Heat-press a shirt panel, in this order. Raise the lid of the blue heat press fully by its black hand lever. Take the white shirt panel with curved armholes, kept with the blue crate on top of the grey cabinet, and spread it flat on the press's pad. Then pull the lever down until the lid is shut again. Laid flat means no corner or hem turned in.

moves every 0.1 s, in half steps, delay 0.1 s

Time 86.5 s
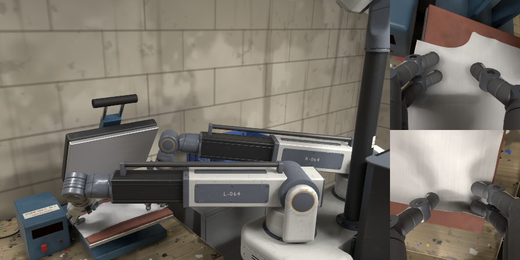C517 R465647517477597506569511572036t500472646i512527647m488526646e504590512 L410645500484572568574463557035t500527645i512474646m488477645e445602459

Lm500483503
R501504501 L501506501m500482504
R503504503 L504506504
R504504504 L506506505m500482504
R506504503m500505502 L507506507m500482503
L510506507
R501500501 L509502505
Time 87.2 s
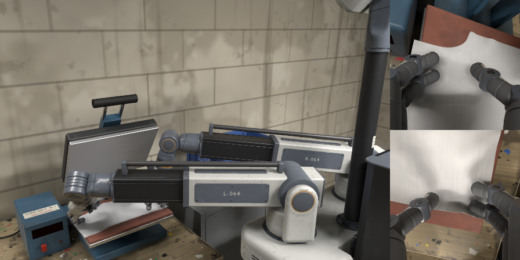C517 R466647517477597506569511572036t500472646i512527647m488525646e504591512 L410644500483572568574464557036t500527645i512474646m488474647e446602459

R501492501m500507502 L508496500
R501482501m500507502 L510488495m500488502
R503464500506502503500 L511472488500502503500m500491501
R503452497512502505500m500499499 L514460483496502507500m500497501
R505448494522504509500m500496499 L519458477492504514500m500509499
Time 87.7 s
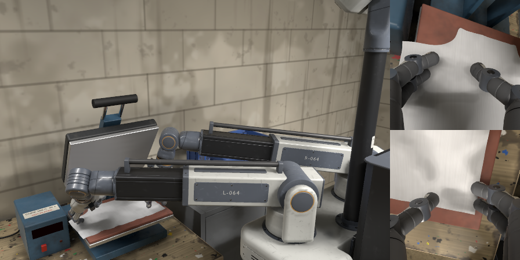C517 R466644518477597508569511572039t500472646i512527647m488531648e505588512 L412642500483572567575464556043t500527645i512474646m488460649e448599459

R505450494530504512500 L526460472488508519500m500513498
R507456493534504513500m500497499 L530460468482510525500
R504460493534506513500 L530460465481510529500m500507498
R504462493534506513500 L531460464480512530500
R504462493533506512500 L531460464480512530500
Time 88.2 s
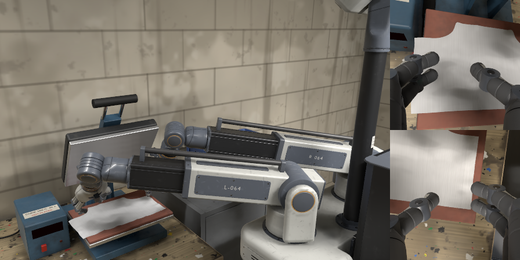C517 R466632517469589532571499570037t500472646i512527647m488526647e510582498 L418632492474576560583486554037t500527645i512474646m488472647e459589456

R505466494529504510500 L527464468483510527500
R504472496524504509500 L523472475487506520500
R504484498514502505500 L512484487492504512500
hold
hold
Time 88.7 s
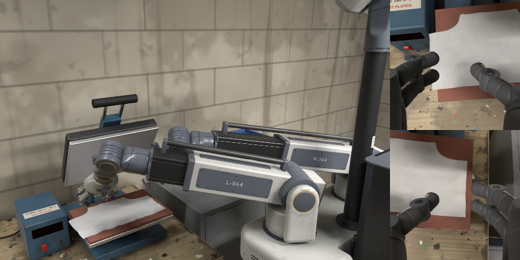C517 R467625516464577553574490566036t500472646i512527647m488526647e513582487 L424624484462577552587510548036t500527645i512474646m488473646e471583454

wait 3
R501500501
hold
hold
R501500501
R493512507497498503500 L503496500
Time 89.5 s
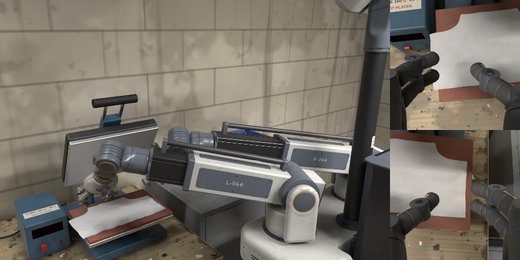C517 R466625516464577553574489566036t500472646i512527647m488526647e513582487 L423625484462577552587511548036t500527645i512474646m488473646e471583454

R484524515493494504500 L503496500
R474538522490490505500
R468546525489490506500
R464550527489490509500
R466550528489490509500
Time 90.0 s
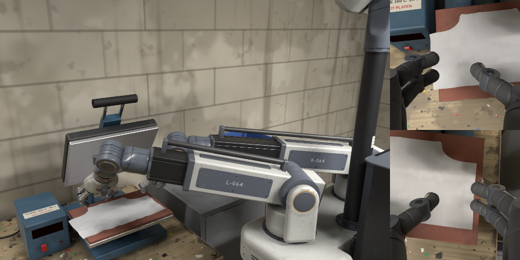C517 R461633520459578546571496571036t500472646i512527647m488526647e511588494 L423624484462577552587511548036t500527645i512474646m488473646e471583454

R474548525492492506500
R484540520
R491530513
R495520512
R499508507
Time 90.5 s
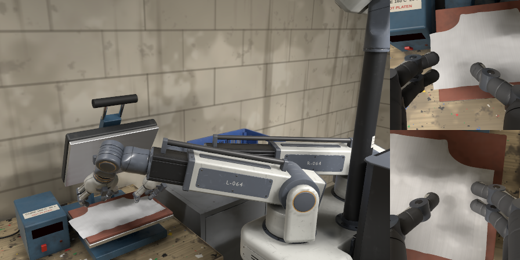C517 R454645525453579539567503574036t500472646i512527647m488526647e508598502 L423624484462577552587511548036t500527645i512474646m488473646e471583454

hold
R503498500
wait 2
R501498501
R500500503
R500502503
R500502503
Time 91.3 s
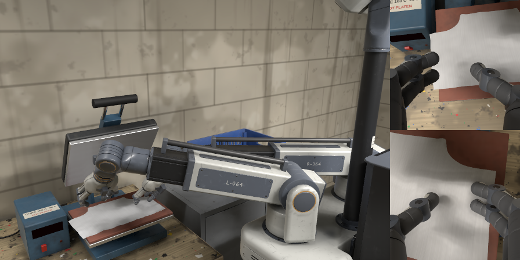C517 R453647526453579539567503574036t500472646i512527647m488526647e507599502 L423624484462577552587511548036t500527645i512474646m488473646e471583454

R500502503
R500502503
R502504504
R503504506
R507502507
R509502508
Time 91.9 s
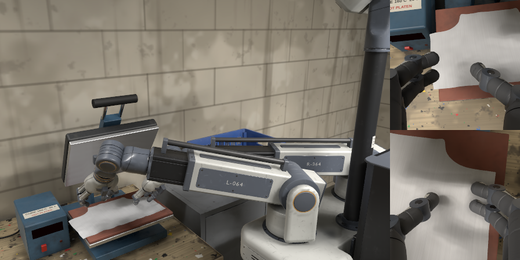C517 R453647527453579540567502574036t500472646i512527647m488524646e507600503 L424624484462577552587511548036t500527645i512474646m488473646e471583454

R510504510m500504502
R512504508m500505502
Rm500507503
R506504505m500509503
Rm500510503
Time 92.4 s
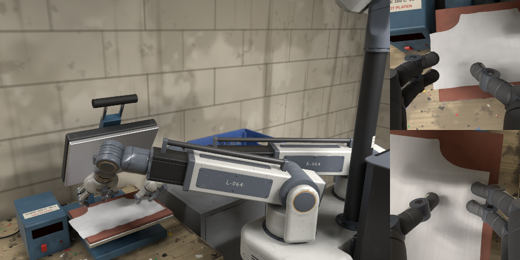C517 R455647528453579540567503574034t500472646i512527647m488521645e508600504 L423624484462577552587511548036t500527645i512474646m488473646e471583454

Rm500511503
Rm500512503
Rm500513503
Rm500514503
R506506505
R509506505m500514503
R510506507
R510508510m500514503
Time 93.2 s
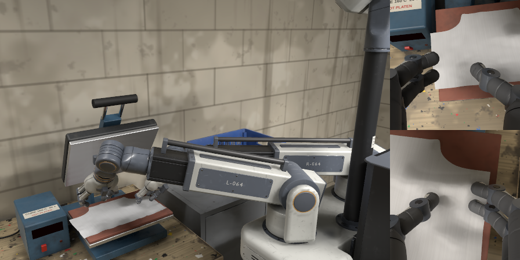C517 R455647529453579540567503574035t500472646i512527647m488524646e509600505 L424624484462577552587511548036t500527645i512474646m488473646e471583454

R512508511
R512508508
R510508507m500514503
R507508507
Rm500515503
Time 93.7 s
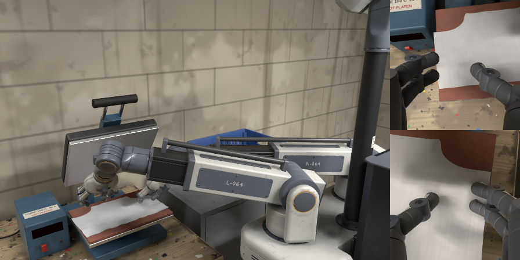C517 R457647530453579540567502574036t500472646i512527647m488525646e511600505 L424624484462577552587511548036t500527645i512474646m488473646e471583454

hold
hold
R504506504m500515502 L511484497497506506500t500504500i500497500m500497500
R503502503m500516502 L521468492495512512500
R504498501 L529452486492516517500
R504492498m500511502 L535442483491520519500
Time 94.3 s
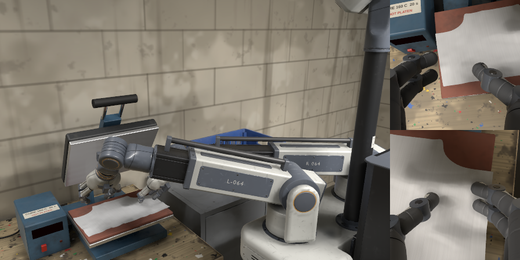C517 R457647530453579540567502574038t500472646i512527647m488529647e511600506 L425622483461576552589515544040t500529645i512472646m488472646e473581453

R508480494m500506501 L540434480489524523500
R512466490m500498500 L542428482488526524500
R522452485499500499500m500489499 L540424483488528524500
R533446485498502496500m500488498 L538424489488528524500
R549444488497504492500 L534426493488528524500
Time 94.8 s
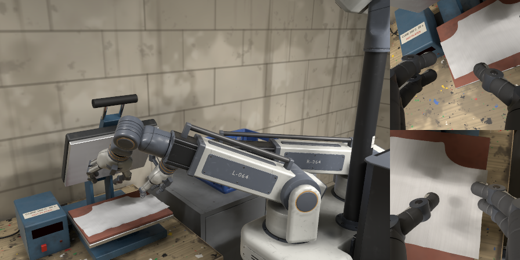C517 R459641528454579539567502574041t500472646i512527647m488536648e513594504 L435605479457573553590536522043t500531645i512471646m488471646e484570449

R563446494495506485500m500495499 L531424499488528524500
R571448498495508482500 L530422503488526524500
R574452500494508480500 L527422506490526526500
R575458507492506482500 L526424508488528527500
R577464514491506483500 L523422511487528526500
